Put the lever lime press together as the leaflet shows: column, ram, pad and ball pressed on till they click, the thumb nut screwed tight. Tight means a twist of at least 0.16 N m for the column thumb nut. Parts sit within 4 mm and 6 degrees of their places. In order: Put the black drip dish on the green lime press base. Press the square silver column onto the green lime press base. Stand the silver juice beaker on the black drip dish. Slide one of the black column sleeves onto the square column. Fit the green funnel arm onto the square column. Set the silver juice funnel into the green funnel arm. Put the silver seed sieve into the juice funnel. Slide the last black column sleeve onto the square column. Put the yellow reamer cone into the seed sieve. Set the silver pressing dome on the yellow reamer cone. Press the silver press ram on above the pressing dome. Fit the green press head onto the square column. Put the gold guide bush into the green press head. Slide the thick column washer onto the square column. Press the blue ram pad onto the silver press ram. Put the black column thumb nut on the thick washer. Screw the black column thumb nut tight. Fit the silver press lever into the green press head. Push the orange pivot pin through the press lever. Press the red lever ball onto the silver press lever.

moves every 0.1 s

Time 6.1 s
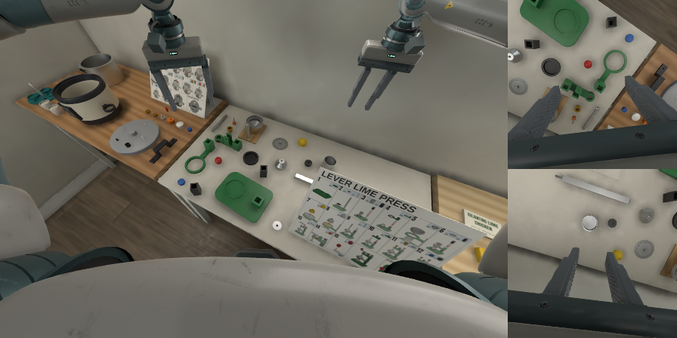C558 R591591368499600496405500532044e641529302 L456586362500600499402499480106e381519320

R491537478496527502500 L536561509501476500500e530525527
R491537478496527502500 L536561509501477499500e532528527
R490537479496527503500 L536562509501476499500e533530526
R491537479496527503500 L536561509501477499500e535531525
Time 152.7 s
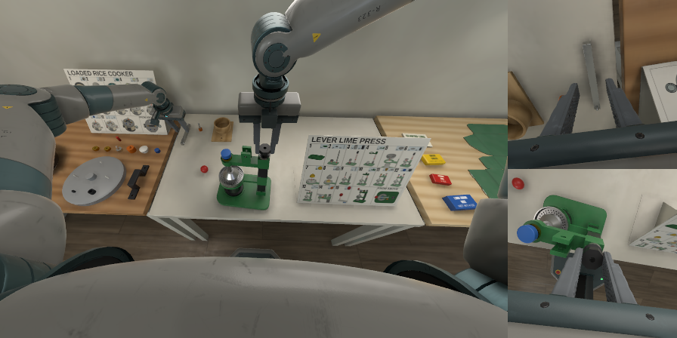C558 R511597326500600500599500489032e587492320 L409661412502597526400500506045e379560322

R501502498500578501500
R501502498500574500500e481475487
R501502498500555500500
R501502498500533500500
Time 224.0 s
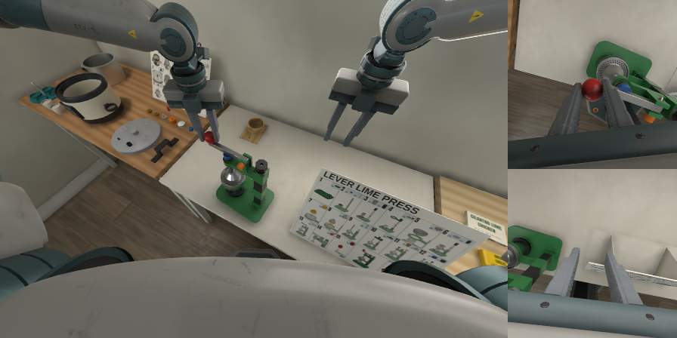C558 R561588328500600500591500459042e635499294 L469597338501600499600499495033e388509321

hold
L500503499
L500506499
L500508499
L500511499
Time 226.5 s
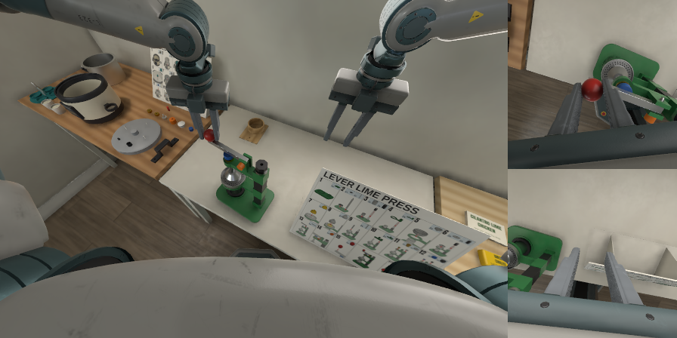C558 R561589328500600500591500459042e635499294 L470595337493600504600507495033e394504322

hold
L501502499497500496500
L502506499494500493500
L501508499494500493500
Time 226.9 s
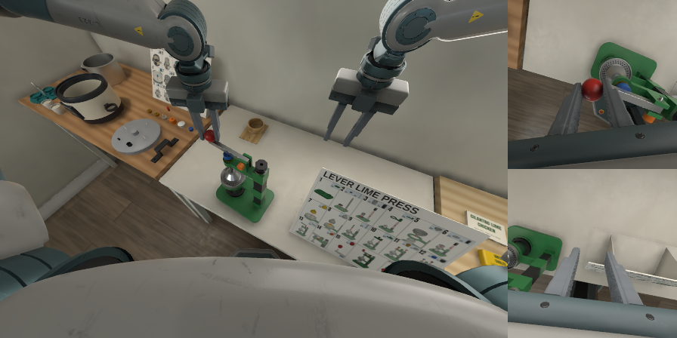C558 R561589328500600500591500459042e635499294 L470596338496600501600504494033e392505322

L501506499
hold
hold
L501499498
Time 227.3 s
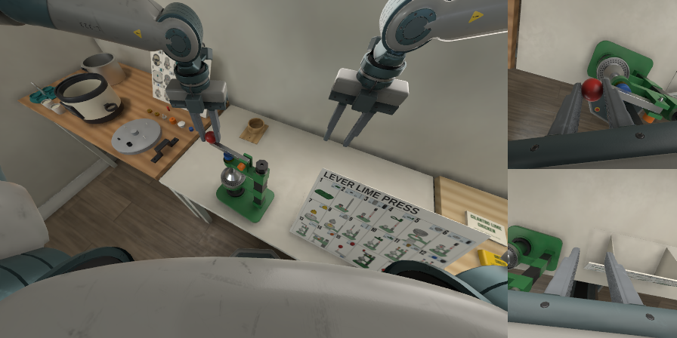C558 R561589328500600500591500459042e636499294 L470597338499600499600501494033e390508322

hold
hold
L501500498500500500540
L501500498500500500540
L500500498500500501533
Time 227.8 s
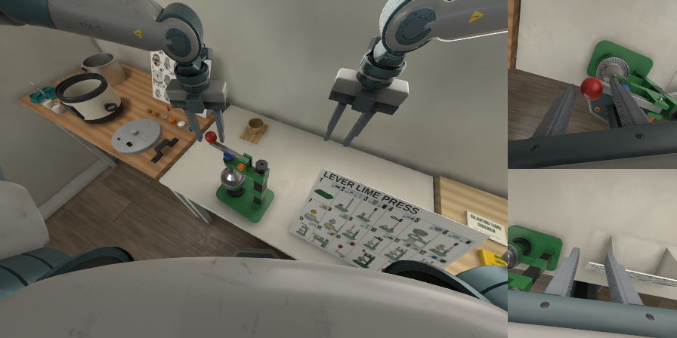C558 R561589328500600500591500459042e635499294 L470597338499600499600501494072e390508322

hold
L499494499
L500484499
L500470499
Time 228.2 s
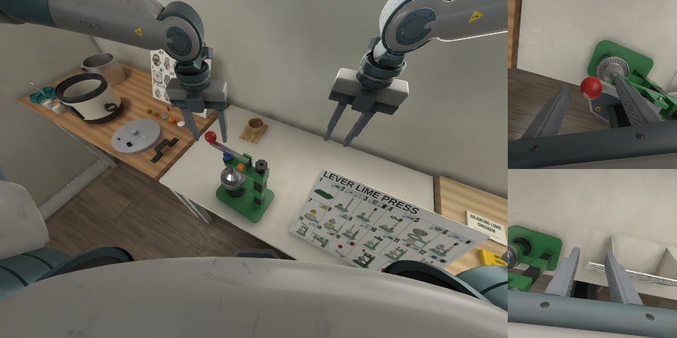C558 R561589328500600500591500459042e635499294 L470596337498600499600502494075e391507322

L500456499
L501447500e499475486
L501445500e500474486
L501451499e501476487
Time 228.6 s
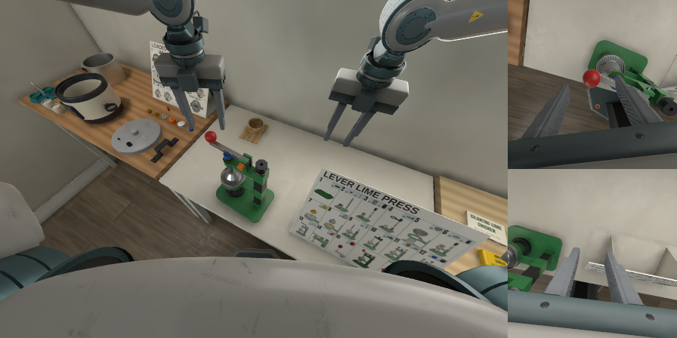C558 R561588328500600500591500459042e635499294 L470581338498600499600502494075e390500318

L500461499500500500500
L500474499
hold
hold
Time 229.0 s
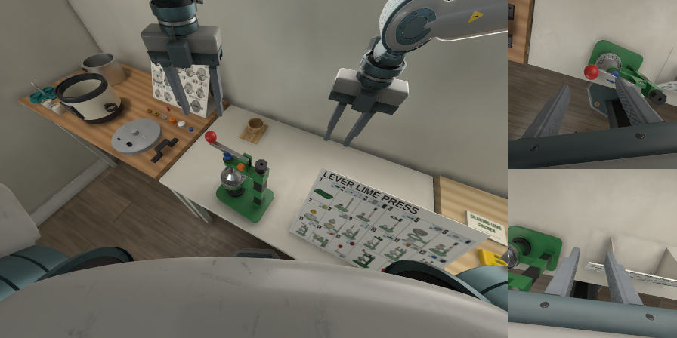C558 R561589328500600500591500459042e635499294 L471572338498600499600502494075e390496315

hold
hold
L499511499500500499500
L498525500
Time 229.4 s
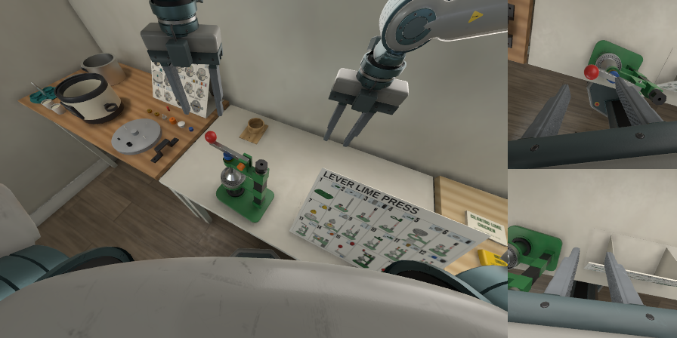C558 R561589328500600500591500459042e635499294 L471573338499600499600501494075e390496315

L498541500500500498500
L498551500501500498500
L498551500501500498500
L499546499e498525512
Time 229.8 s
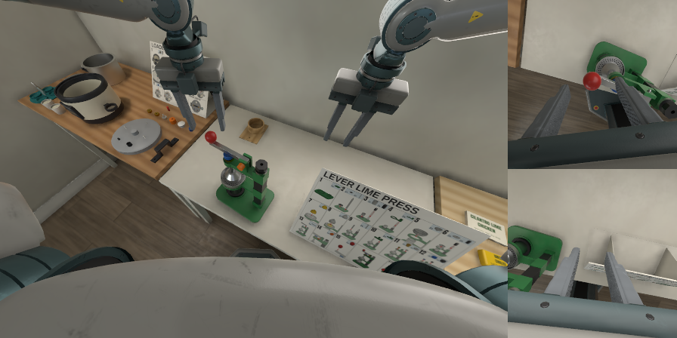C558 R561589328500600500591500459042e635499294 L470588338500600499600500494075e389503319

L500537498e500519510
L500529498e502514508
L500519498
hold
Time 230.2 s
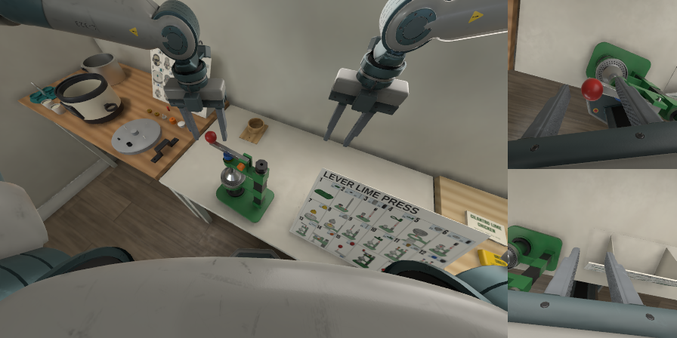C558 R561589328500600500591500459042e635499294 L470597338501600499600499494075e389508321

L500503499
hold
hold
L500499499500500500460
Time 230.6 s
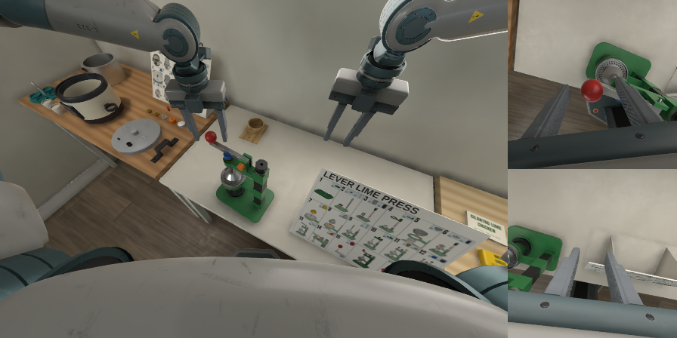C558 R561589328500600500591500459042e635499294 L470597338501600499600499494074e389509322

L500499499500500500460
L500499499500500500460
L500499499500500500465
hold
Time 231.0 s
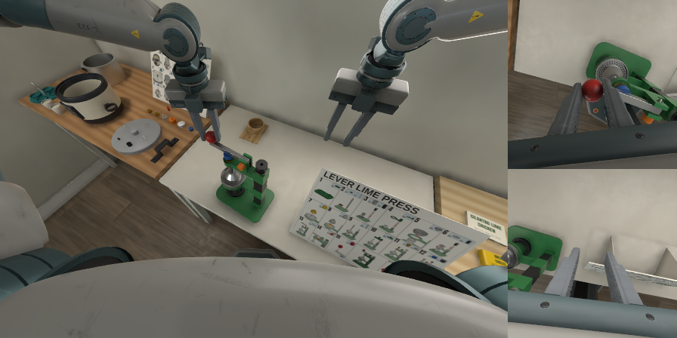C558 R561588328500600500591500459042e635499294 L470597338501600499600499494033e389509322

L500498499
L500497499
hold
L500497498
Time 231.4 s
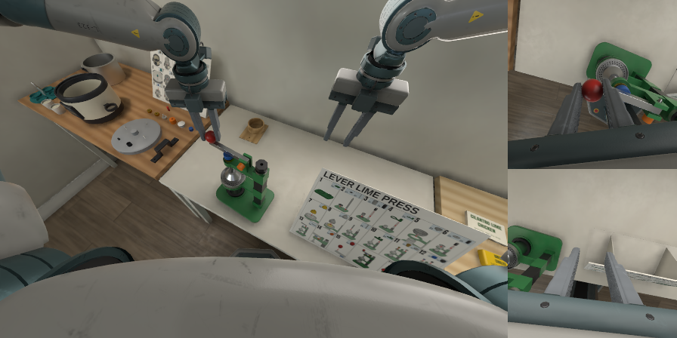C558 R561589328500600500591500459042e635499294 L470597338500600499600500494033e389508322

L500497498
hold
hold
hold
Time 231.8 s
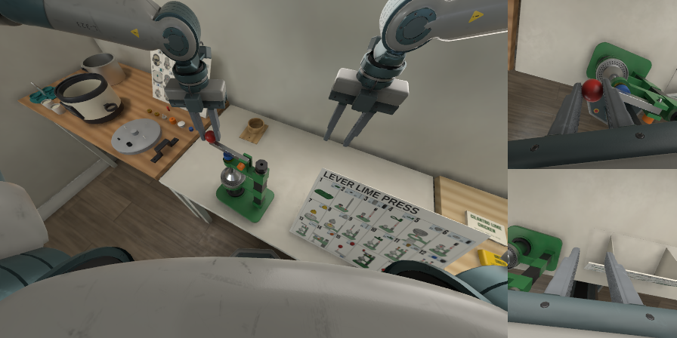C558 R561588328500600500591500459042e635499294 L470597338500600500600500494033e389508321

L500498498499499499500
L500499497
L500500497
L500501498499499499500
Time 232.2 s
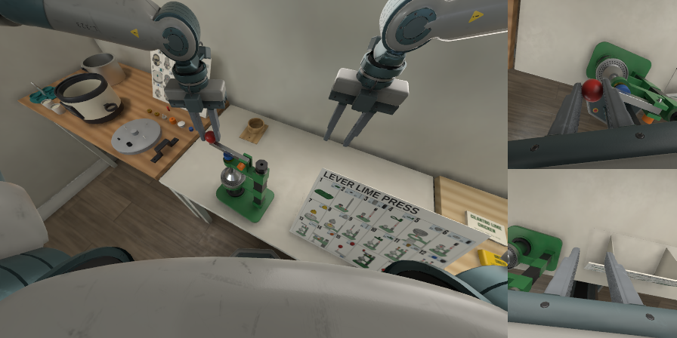C558 R561588328500600500591500459042e635499294 L470597338500600499600499495033e389508321

L500501498
hold
hold
hold
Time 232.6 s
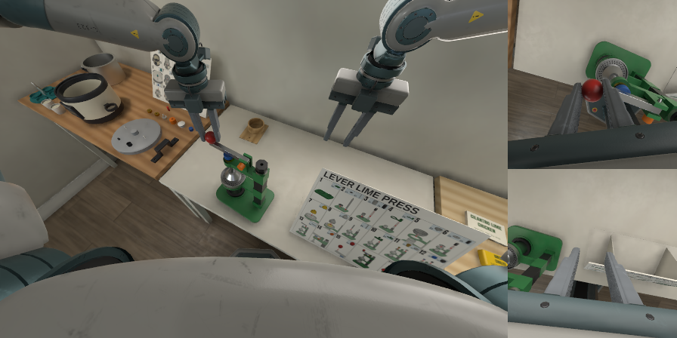C558 R561589328500600500591500459042e635499294 L470597338501600499600499496033e389509321

L501500498500500500540
L501500498500500500540
L500500499500500500530
L500499499
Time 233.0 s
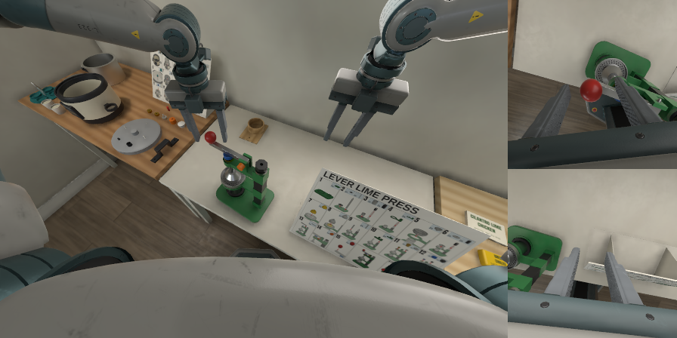C558 R561589328500600500591500459042e635499294 L470597338501600499600499496075e389509322

L499497499
L499489499
L499477499
L500462500
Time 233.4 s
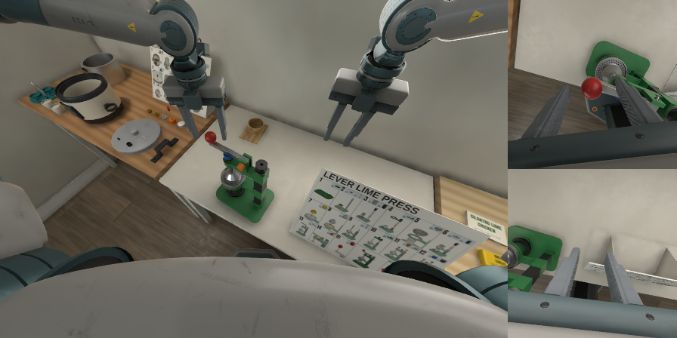C558 R561589328500600500591500459042e635499294 L470594338501600499600499496075e389508321

L500451500
L499445500e500475486
L499447499e501475487
L499456499e502480489
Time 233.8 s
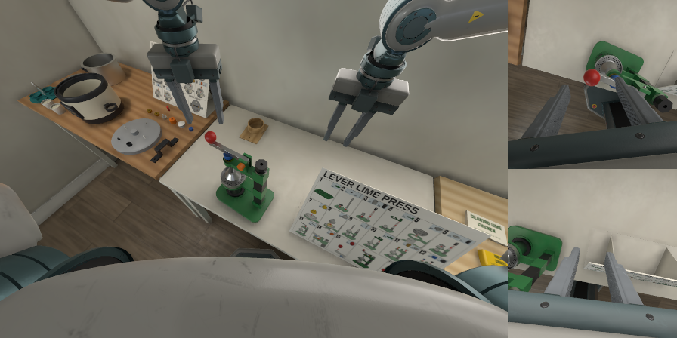C558 R561588328500600500591500459042e635499294 L470578338501600499600499496075e388500317

L500467499e502486493
L500480499
hold
hold
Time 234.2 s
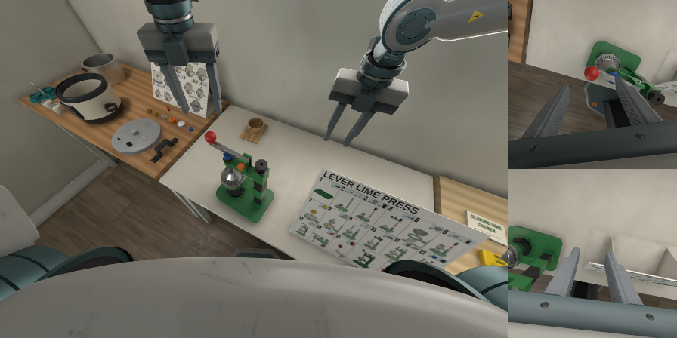C558 R561589328500600500591500459042e635499294 L470571338501600499600499496075e388497315

hold
hold
hold
hold
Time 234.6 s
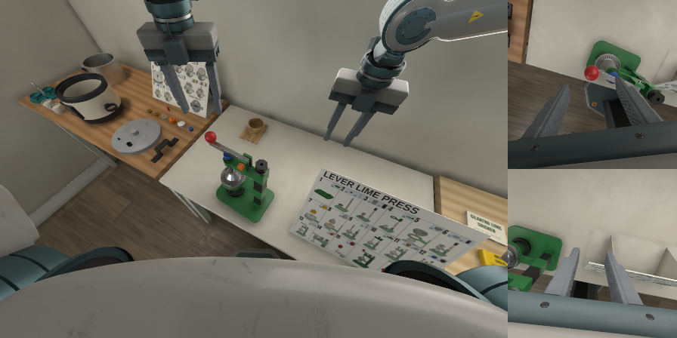C558 R561589328500600500591500459042e635499294 L470571338501600499600499496075e388497314

hold
hold
hold
hold
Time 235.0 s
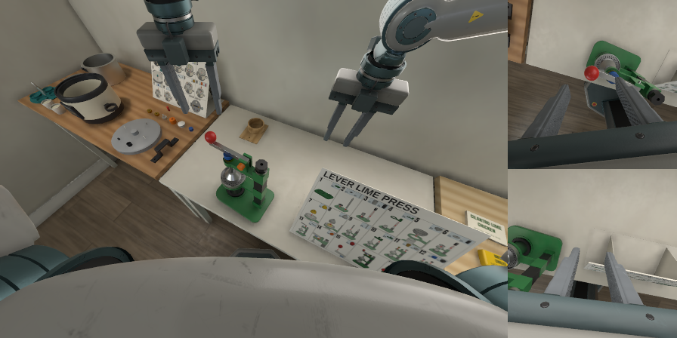C558 R561589328500600500591500459042e635499294 L470571338501600499600499496075e388496314

done
